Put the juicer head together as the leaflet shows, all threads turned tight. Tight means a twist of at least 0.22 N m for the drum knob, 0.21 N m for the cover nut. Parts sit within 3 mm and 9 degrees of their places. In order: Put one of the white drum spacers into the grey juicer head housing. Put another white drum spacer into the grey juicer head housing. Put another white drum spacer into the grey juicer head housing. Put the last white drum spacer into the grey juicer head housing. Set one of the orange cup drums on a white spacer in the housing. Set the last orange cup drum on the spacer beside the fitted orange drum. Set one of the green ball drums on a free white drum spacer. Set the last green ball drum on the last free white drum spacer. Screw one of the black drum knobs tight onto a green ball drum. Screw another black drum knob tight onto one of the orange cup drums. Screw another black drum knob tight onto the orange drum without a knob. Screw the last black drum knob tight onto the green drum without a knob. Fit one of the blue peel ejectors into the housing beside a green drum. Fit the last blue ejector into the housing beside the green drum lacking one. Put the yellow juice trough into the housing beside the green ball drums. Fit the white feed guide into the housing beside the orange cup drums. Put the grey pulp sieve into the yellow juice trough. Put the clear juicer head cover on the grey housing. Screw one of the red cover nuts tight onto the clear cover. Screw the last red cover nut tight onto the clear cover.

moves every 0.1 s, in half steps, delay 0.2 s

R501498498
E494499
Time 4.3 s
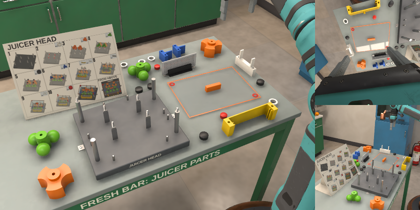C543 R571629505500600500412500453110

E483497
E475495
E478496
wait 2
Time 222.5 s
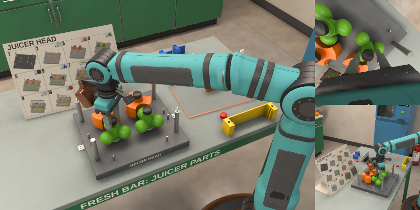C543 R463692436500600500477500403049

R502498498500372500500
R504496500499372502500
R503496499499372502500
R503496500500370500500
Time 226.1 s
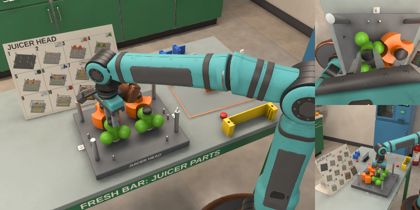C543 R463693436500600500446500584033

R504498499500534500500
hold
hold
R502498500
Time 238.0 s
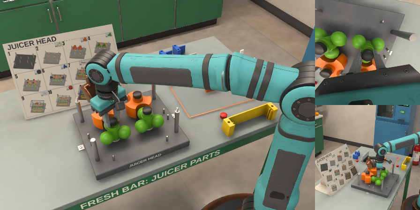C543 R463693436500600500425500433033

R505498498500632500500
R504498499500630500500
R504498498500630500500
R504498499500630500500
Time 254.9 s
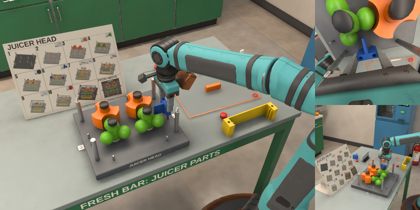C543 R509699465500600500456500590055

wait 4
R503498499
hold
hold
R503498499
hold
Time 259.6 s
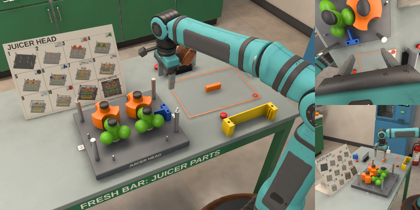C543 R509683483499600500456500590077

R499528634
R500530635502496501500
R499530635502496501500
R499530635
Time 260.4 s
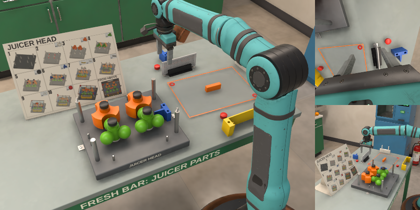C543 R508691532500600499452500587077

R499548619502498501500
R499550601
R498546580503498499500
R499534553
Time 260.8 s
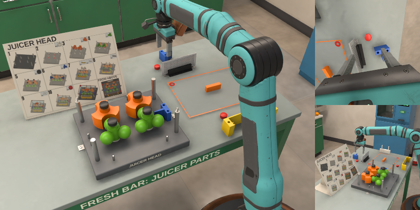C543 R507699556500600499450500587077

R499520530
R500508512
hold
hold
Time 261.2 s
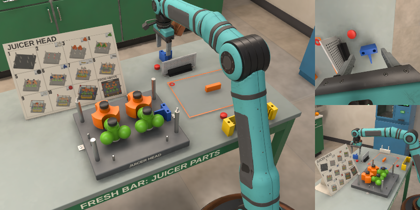C543 R507706567500600500449500586077

hold
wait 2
R501508498
R501518498497498501500
R501524498
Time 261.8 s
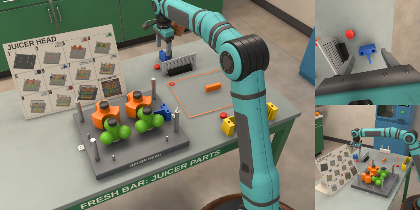C543 R507707568500600501449500586077

R501524498
R501516498
R501510498502502501463
hold
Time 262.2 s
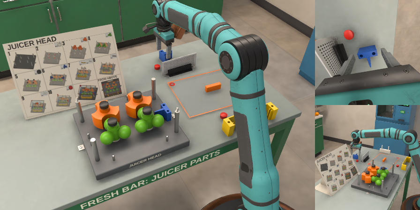C543 R507711568500600499448501586077

R501500498500500500500
hold
hold
R499494497
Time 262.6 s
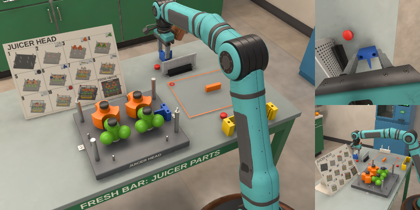C543 R507712568500600499449500586055

R499488495
R494472483
R488452469
R479430450
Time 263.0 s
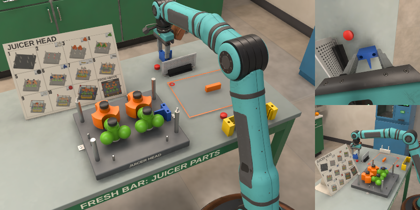C543 R507711568500600499449500586055

R469414435500502500500
R464408420
R458410410500502500500
R454424401500502500500
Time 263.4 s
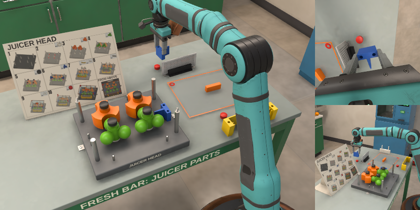C543 R502699559500600500449500586055

R449442394500502500500
R446460386500502500500
R444472380500502500500
R442480375
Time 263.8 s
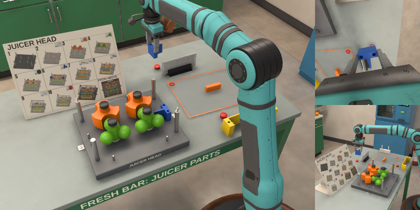C543 R494686541500600500450500587055

R442482375499502502500
R442482374499502502500
R442482374
R441482374500502500500
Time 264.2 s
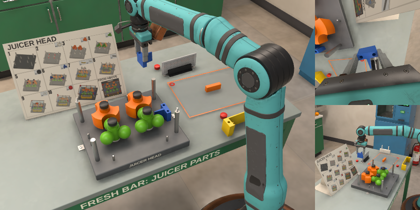C543 R483683518500600501451500587055

R441484374498504499500
R443484375
R442484376
R442482374499502502500
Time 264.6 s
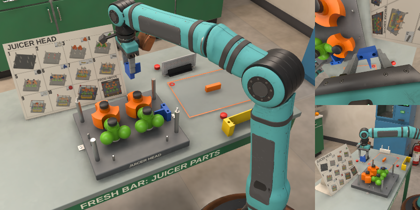C543 R472680495501600501453500588055

R442484375
R441486375499502502500
R442488376499502502500
R442494376499502502500
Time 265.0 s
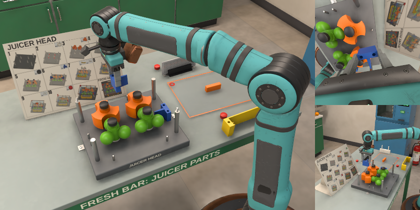C543 R461678473501600501454500589055

R443502377
R445520383497502501500
R449538392497502501500
R458560410
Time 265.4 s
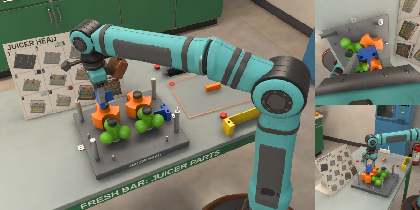C543 R450678450500600501455499589055

R467576430500502500500
R480578455
R488568474
R497544488499500502500
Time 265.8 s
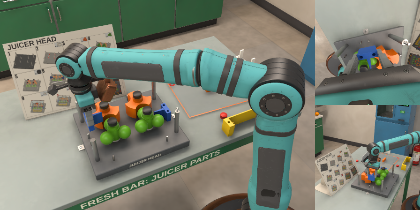C543 R442689434500600501457500590055

R501524494
hold
hold
hold
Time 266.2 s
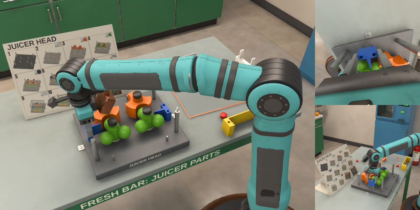C543 R441697432500600500457500590055

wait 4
R502500501
R502502501
R502506501
R502508501
R503510499
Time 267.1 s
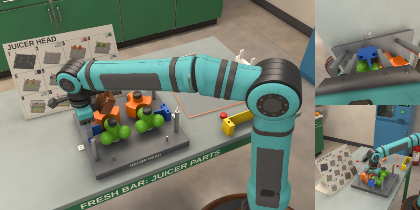C543 R441698432500600500457500590055

R503510499
R503510499
R503510499
R503510499
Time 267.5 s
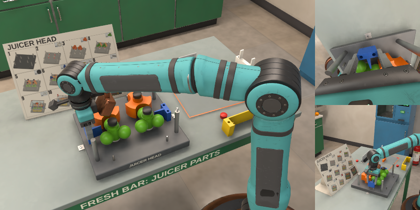C543 R441700432500600500457500590055

R503510499
R503510499
R503510499
R503508499
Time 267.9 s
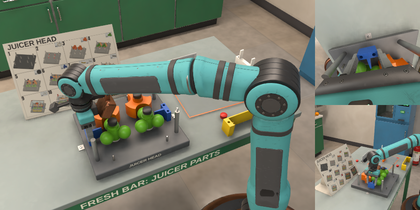C543 R441703432500600500457500590055

R503506499
hold
hold
R503500499500502500512
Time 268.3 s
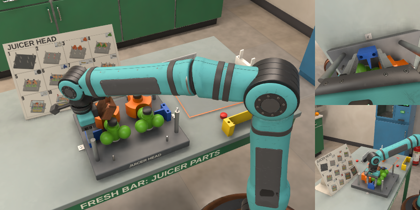C543 R441705432500600500457500590055

hold
hold
hold
hold
hold
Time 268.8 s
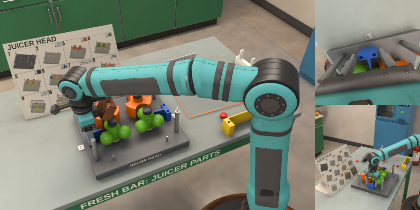C543 R441705432500600500457500591067

R502496501
R502492501
R504484500498500499500
R509466500
R517446501500500500460
R536424508
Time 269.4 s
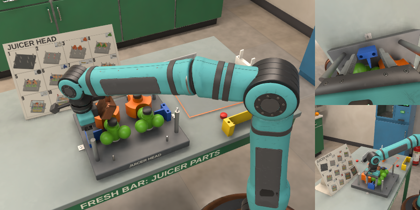C543 R441704432500600499457501590067

R558412512
R588416519
R610432525
R628452529
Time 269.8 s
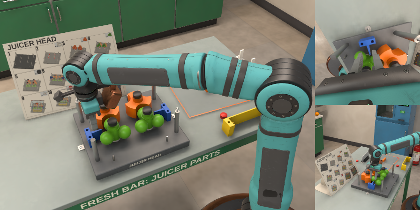C543 R449691434500600500457500591027

R636466531
R641476533500498500500
R643480534
R644482533
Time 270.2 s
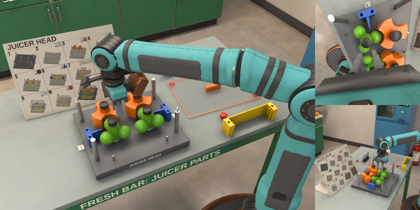C543 R471682439500600499457500590027

R644482533503500499500
R645484534
R645488534
R644494533
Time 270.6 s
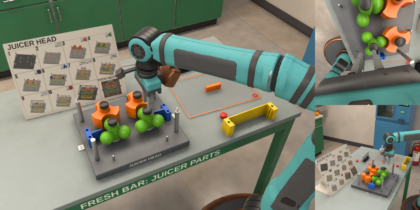C543 R497679446499600500457500590027

R642504532
R640516532
R640528532
R637540533
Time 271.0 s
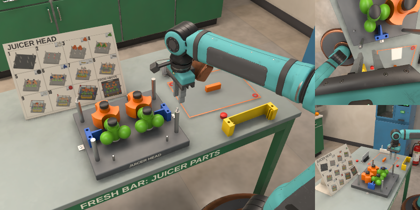C543 R523679452499600500457500590027

R636548532
R634550531
R631550532
R628548530
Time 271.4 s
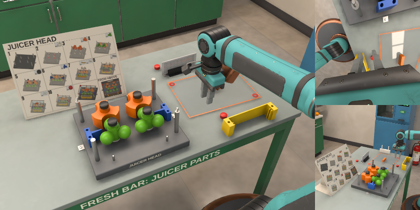C543 R547686458499600499457500590027

R625548531
R623548530
R624548528
R611542527
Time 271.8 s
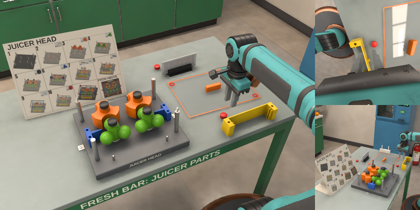C543 R570695463499600500457500590027

R592534522
R561522516
R536512508
R518506504
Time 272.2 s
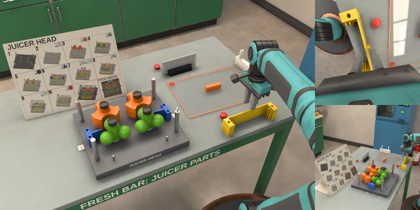C543 R589702467499600500457500590027

hold
hold
hold
hold
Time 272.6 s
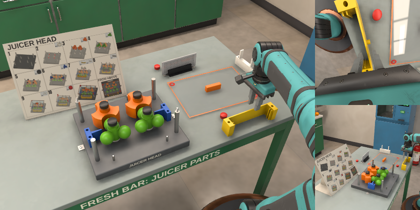C543 R592704468500600500457500590027

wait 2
R501512498
R501526498500502500500
R501534498
R501532498
R501524498
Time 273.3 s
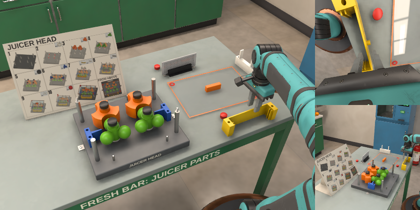C543 R592707468500600500457500590027

R501516498500500500473
hold
hold
hold
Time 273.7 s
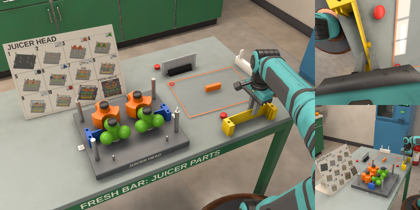C543 R592711468500600500458500591005

hold
R501496498
R497488496500496500500
R488472492500488500500
R474454485500478500500
R452432476500460500500
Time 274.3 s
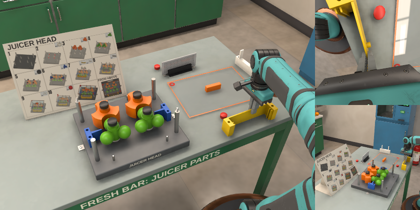C543 R592710468500600500456500590004

R432418465500444500500
R414412457500428500500
R403414449499418502500
R397420448499412501500
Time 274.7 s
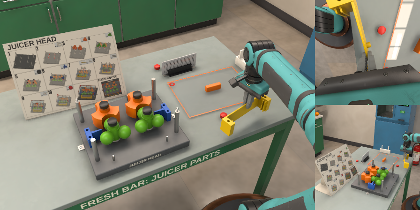C543 R583698464501600500434500575004

R394424447500410503500
R393432448499410503500
R393440445497408503500
R391444447496408501500
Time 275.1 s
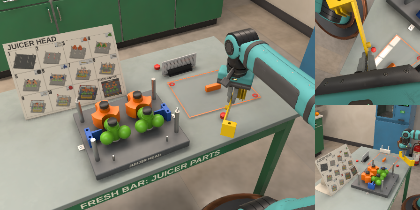C543 R564684454501600501404501529004

R391446447498408502500
R389450445498408502500
R387458443498406502500
R383472442497404501500
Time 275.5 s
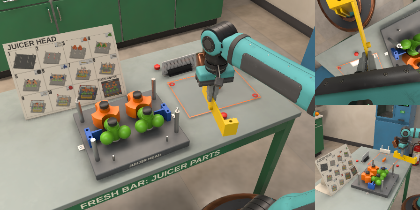C543 R544674445501600501404501472004

R382490442497402501500
R380510440499400502500
R380532440499400501500
R382550440498402501500
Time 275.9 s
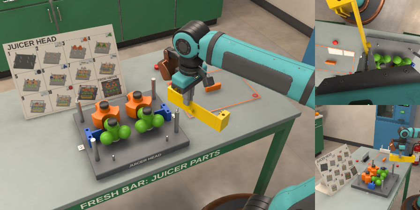C543 R523670435501600501437501422004

R385564444498406501500
R392574446498410501500
R400582449498416500500
R414580456498428500500
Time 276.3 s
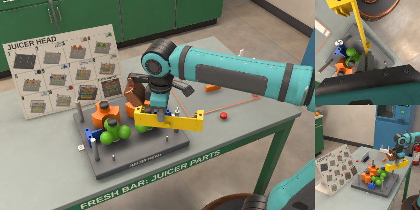C543 R502679425500600501493501400004

R432570464500442502500
R453552476500460502500
R473532486499476502500
R488516493
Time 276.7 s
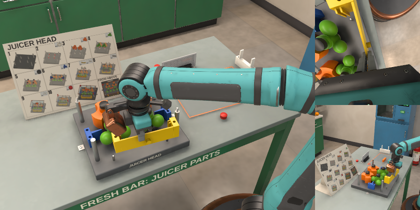C543 R487693417500600500536500407004

R497504497500496500500
hold
hold
hold
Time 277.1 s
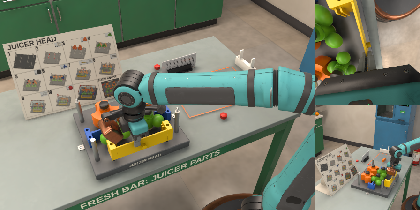C543 R484697416500600500543500410004

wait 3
R502498501
R500500500
R500504500
R501508498
R503510499
R503510499
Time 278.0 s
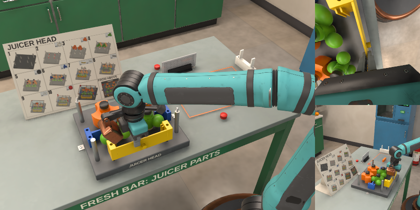C543 R484697416500600500543500410004

R502510501
R502510501
R503510499
R503510499
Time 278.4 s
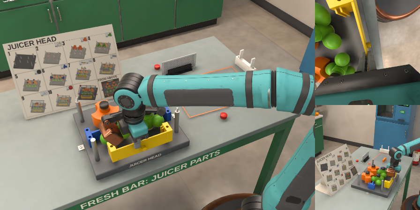C543 R484699416500600500543500410004

R503510499
R503510499
R501510498
R501508498
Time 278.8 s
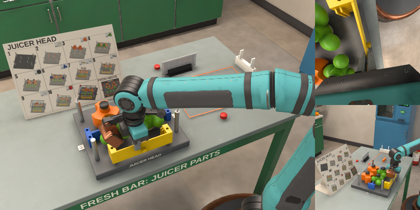C543 R484702416500600500543500410004

R501504498
R503500499
hold
hold
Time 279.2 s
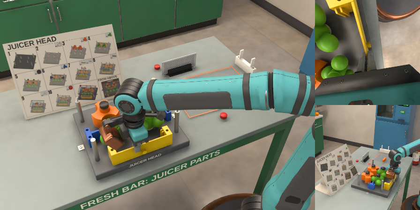C543 R484704416500600500543500410004

R503500499502500501512
hold
hold
hold
hold
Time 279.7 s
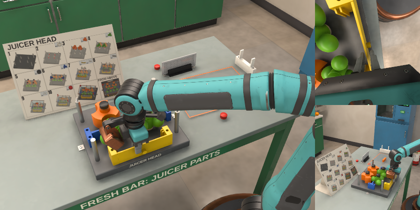C543 R484704416500600501543501410016

hold
R503496499
R503492499
R502480501
R504458502499502502500
R511436510499504502524
R524418525500508500500
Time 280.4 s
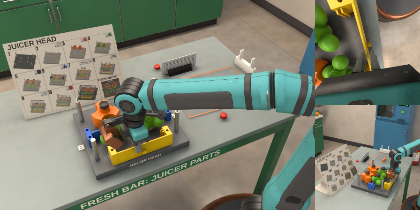C543 R484702416500600501543501410016

R540418543500514500500
R559424564500522500500
R574438581500528500500
R586450595500530500500
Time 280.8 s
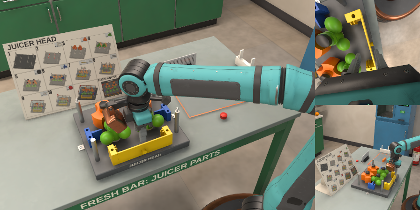C543 R489689422499600500537500407040

R591460601501532498500
R594468604501534498500
R594478604500534498500
R595490604502534498500
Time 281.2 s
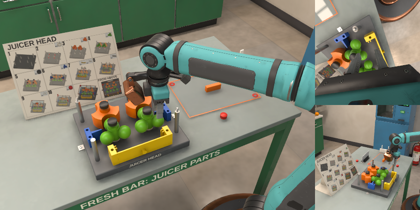C543 R504680439499600500519500402040

R595500605502534498500
R597508607502534498500
R596514608502534498500
R596520607502536498500
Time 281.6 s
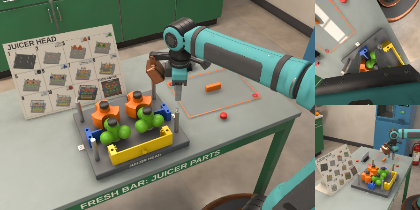C543 R521678458499600499497499400040

R596522606502536498500
R597522607502534498500
R596522607502534498500
R597522607501534498500
